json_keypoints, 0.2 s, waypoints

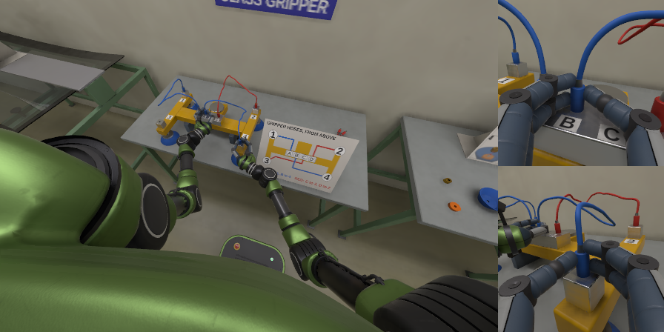R 571 224 966, 82 56 8, 56 -83 1, 7, tips 0 -12 143, 12 11 146, -12 14 146. L 713 483 966, 95 30 7, 30 -95 -5, 7, tips 0 10 144, 12 -13 146, -12 -16 147. Base. Camera 90 19 1632, 47 16 -87, 31 -95 0
{"right": {"points": [471.8, 157.1, 956.4, 563.0, 235.6, 966.0, 578.1, 213.4, 966.2], "thumb": [0.0, -11.6, 143.4], "index": [11.5, 10.7, 146.3], "middle": [-11.5, 14.0, 146.2]}, "left": {"points": [599.1, 446.9, 957.4, 717.4, 469.8, 965.1, 709.1, 495.9, 966.4], "thumb": [0.0, 10.0, 143.5], "index": [11.5, -13.4, 146.2], "middle": [-11.5, -15.7, 146.7]}, "base": [0.0, 0.0, 0.000]}

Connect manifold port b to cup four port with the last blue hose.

{"right": {"points": [455.1, 144.5, 955.6, 541.8, 229.8, 964.1, 566.0, 194.3, 964.4], "thumb": [0.0, -21.5, 145.6], "index": [11.5, 20.0, 146.3], "middle": [-11.5, 18.9, 146.3]}, "left": {"points": [591.5, 444.4, 958.8, 712.2, 460.1, 965.3, 699.3, 500.6, 967.2], "thumb": [0.0, 21.8, 145.7], "index": [11.5, -20.1, 146.4], "middle": [-11.5, -19.3, 146.8]}, "base": [0.1, 0.5, -0.001]}
